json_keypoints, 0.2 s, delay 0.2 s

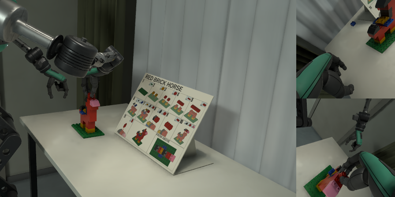R 418 8 185, 4 20 -98, -38 91 17, 8, tips 15 35 124, 24 58 125, 7 57 126, -10 43 56, -22 42 51. L 351 274 107, 0 0 -100, -98 19 0, 28, tips 15 -17 124, 15 -77 125, 7 -44 74, -10 -40 66, -21 -39 60. Camera -11 -1219 537, 48 83 -27, 87 -49 6
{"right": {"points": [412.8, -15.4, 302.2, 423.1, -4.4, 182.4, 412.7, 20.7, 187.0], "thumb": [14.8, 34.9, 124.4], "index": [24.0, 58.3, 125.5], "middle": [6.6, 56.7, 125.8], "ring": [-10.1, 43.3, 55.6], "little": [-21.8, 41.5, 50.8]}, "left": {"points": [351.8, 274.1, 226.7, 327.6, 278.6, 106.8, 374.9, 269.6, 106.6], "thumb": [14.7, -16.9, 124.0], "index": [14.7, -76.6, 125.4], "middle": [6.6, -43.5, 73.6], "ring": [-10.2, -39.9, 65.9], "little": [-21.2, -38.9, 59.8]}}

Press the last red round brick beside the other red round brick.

{"right": {"points": [414.7, -8.6, 302.6, 422.5, 1.2, 182.9, 415.0, 19.6, 185.5], "thumb": [15.0, 45.3, 121.3], "index": [22.9, 53.1, 123.9], "middle": [6.2, 51.4, 123.5], "ring": [-10.2, 43.6, 55.4], "little": [-21.3, 41.1, 50.8]}, "left": {"points": [351.7, 274.2, 226.7, 327.6, 278.6, 106.8, 374.8, 269.6, 106.6], "thumb": [14.7, -17.0, 124.0], "index": [14.7, -77.3, 125.4], "middle": [6.6, -43.5, 73.7], "ring": [-10.3, -40.4, 65.9], "little": [-21.8, -39.6, 59.3]}}
